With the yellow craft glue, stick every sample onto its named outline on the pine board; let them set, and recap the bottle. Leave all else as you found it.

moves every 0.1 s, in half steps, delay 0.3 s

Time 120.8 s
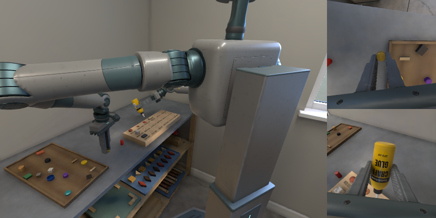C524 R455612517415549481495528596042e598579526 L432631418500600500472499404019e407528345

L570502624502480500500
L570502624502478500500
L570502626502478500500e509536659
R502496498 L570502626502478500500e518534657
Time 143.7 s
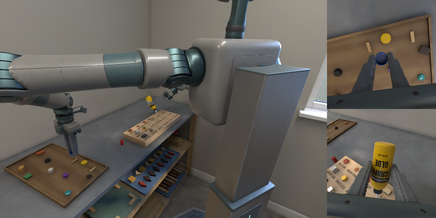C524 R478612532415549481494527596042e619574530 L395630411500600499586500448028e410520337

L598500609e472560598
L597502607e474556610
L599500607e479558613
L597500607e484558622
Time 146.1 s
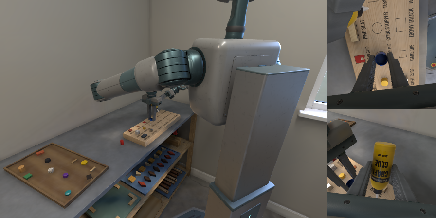C524 R480612534415549481495527596042e621574530 L482633507500600500585500447028e425560443

R502498498
hold
hold
L499498496
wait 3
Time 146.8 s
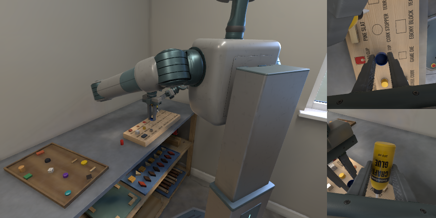C524 R480612534415549481495527596042e621574530 L482633508500600500585500447028e426560444

hold
L494516491498500502500
L489532484
L487538482
L492532487
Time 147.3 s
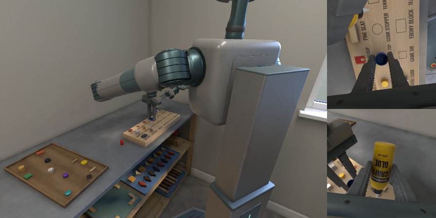C524 R480612534415549481495527596042e621574530 L482633508500600500585500447028e426560444

L497526492
L499520496
hold
L502506498
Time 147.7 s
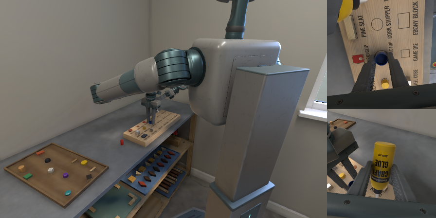C524 R480612534415549481495527596042e621574530 L480639506500600499585500448028e425563442

hold
hold
L500498498
hold
hold
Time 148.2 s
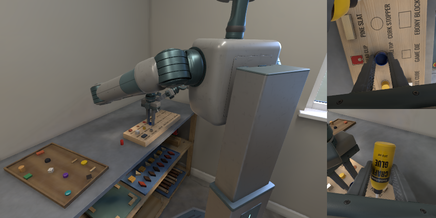C524 R480612534415549481495527596042e621574530 L480641505500600499585500447028e426564441

hold
L502498498
hold
hold
hold
L502498498500500500510
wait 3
L500492498
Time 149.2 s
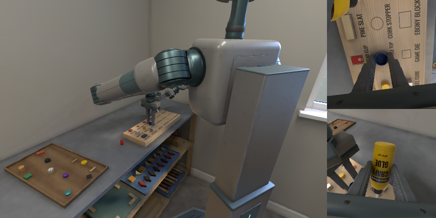C524 R480612534415549481495527596042e621574530 L480641505499600500585500448036e426564441

L502470498
L497446492500498500500
L478430475500496500500
L454432453500492500500
L429452429500488500500
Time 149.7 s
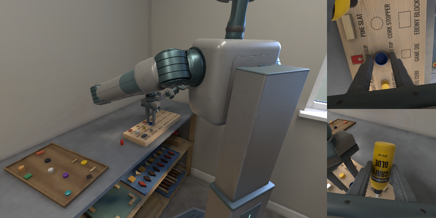C524 R480612534415549481495527596042e621574530 L480640505500600499585500448038e425563441

L414476411500486500500
L407494404500486500500
L404500403500484500500
L402502401500484500500e451474378
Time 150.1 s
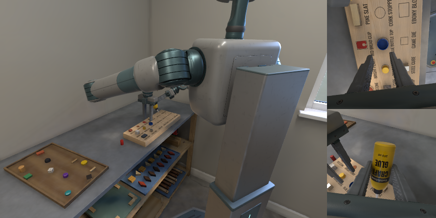C524 R480612534415549481494527596042e621574530 L474629500499600500587500451038e419558435

L402502401498484500500e455468376
L404502401498484500500e461464375
L404502401498484500500
L404500401500484500500
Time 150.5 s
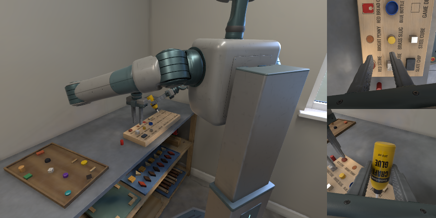C524 R480612534415549481495527596042e621574530 L458629484500600500591500459038e409555415

L404500403500484500500
L404500403500484500500
L404500403500484500500
L402500403500484500500
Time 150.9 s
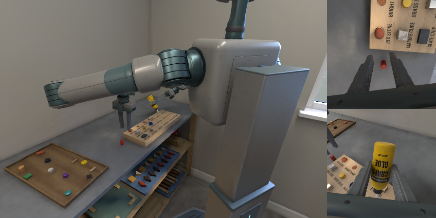C524 R480612534415549481495527596042e621574530 L441630468500600500594500467038e403549394

L404500401500484502500
L404500401500484502500
L404500401500484502500
L404500403500484500500
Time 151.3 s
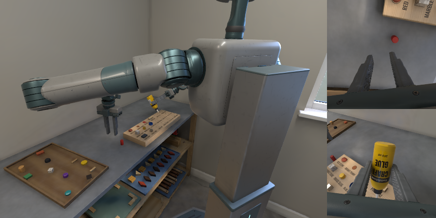C524 R480612534415549481495527596042e621574530 L425630453500600500597500476038e402542373

R503498493 L404500403498484500500
R497498472 L404500403498484500500
R493500446 L404500403500484500500
R488500415 L404500403500484502500
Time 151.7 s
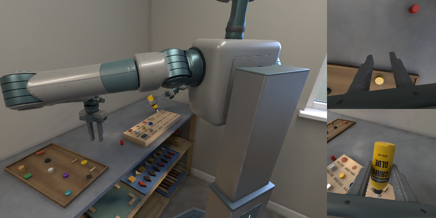C524 R480612534415549481495527596042e621574530 L409631437500600500599500485038e404534356

R484500395 L404502403500484502500
R484502381 L404512403500484502500
R484506383 L407522406500486502500
R493524400 L416534413500486502500
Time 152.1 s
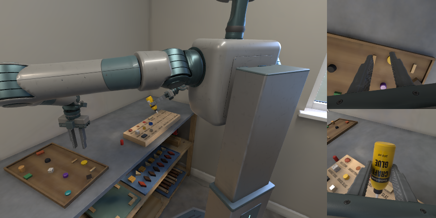C524 R478612527415549481495527596042e621575530 L392631421501600500600499494038e407526345

R501538425 L429538427500488502500
R511546456 L446536444500490500500
R514540475 L463528462500492500500
R512526490 L482518477
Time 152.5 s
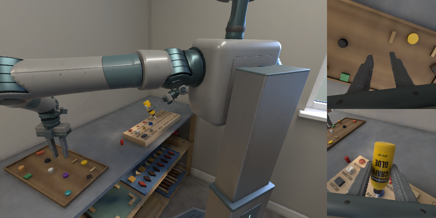C524 R475614509415549481495527596042e618582526 L377635406501600500600499502038e409523340

L494508489498498502500
L499500496
hold
hold
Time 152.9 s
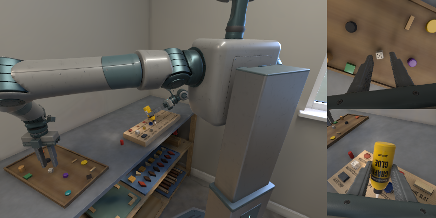C524 R477621503415549481495527596042e619587522 L369640398501600500600499507038e408524341

hold
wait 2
L504496501
hold
hold
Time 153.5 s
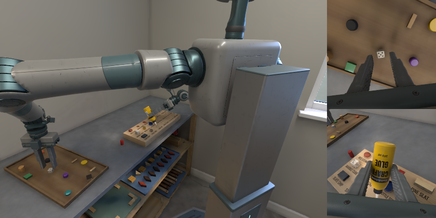C524 R477622503415549481495527596042e620587521 L368641398500600500600500508038e408524341

hold
L504498499500500500490
R506500497 L502510500
R508504497 L500522502500498500500
R510508496 L498528502
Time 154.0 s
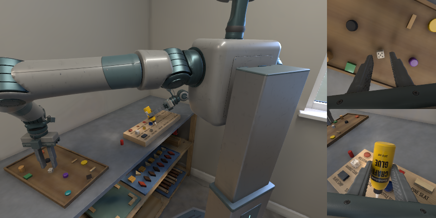C524 R477621503415549481495527596042e620587521 L369641398500600500600500508038e408524341

R511508496500502500500 L500530502
R511510496 L500526498
R511508494 L504524497
L504516497
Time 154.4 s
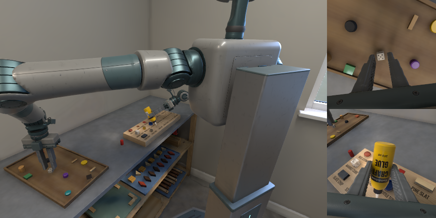C524 R477622503415549481494527596042e620588521 L368644398500600500600500508028e408525342

hold
L502500500
R504498499
hold
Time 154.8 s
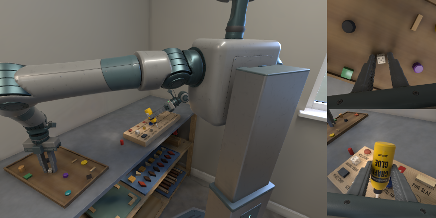C524 R479624502415549482495527596042e621589520 L368648398500600500600500508028e407528344

hold
hold
hold
R504500499
hold
hold
L502498500500500502486
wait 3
